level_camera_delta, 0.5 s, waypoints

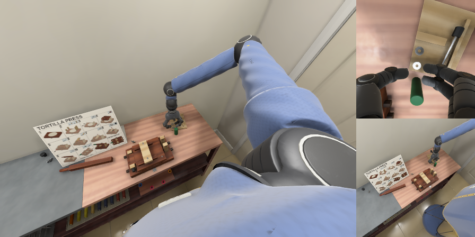R -41 787 598, 1 100 -1, 94 -1 34, 29, tips 0 -27 159, 15 25 160, -15 25 160. Base. Head -30 49. Camera 1707, 0 76 66, 100 0 0

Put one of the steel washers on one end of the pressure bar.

R502532503500500501499t500500500i500500500m500500500 B500500500
